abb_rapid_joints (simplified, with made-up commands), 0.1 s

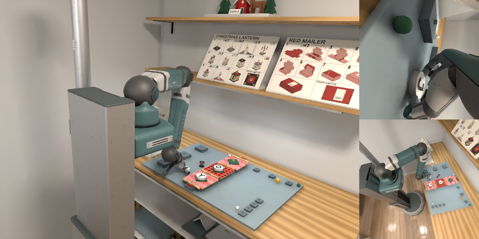R joints -21 82 119 -76 -58, 466 133 896, 63 -31 -71, 44 90 1, 28, tips 16 17 107, 17 75 107, 6 45 64. Torso joints 905. Base. Camera -484 -718 1582, 68 66 -30, 71 -70 5
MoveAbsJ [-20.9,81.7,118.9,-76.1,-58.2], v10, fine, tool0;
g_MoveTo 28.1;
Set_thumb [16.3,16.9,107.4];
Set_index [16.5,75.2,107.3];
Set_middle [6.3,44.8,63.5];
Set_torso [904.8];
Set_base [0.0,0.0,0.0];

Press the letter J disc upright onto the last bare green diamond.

MoveAbsJ [-21.0,81.5,119.0,-76.1,-58.1], v10, fine, tool0;
g_MoveTo 13.0;
Set_thumb [15.9,20.3,107.1];
Set_index [17.1,70.3,105.9];
Set_middle [6.3,44.3,63.9];
